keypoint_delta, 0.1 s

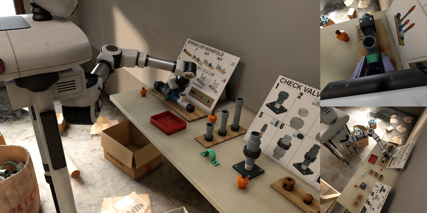R 67 615 1324, -33 76 56, 86 0 51, 41. Base. Camera 664, 1 47 88, 100 -1 0

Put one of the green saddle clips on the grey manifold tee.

R500505501487502490513502506 B500500500
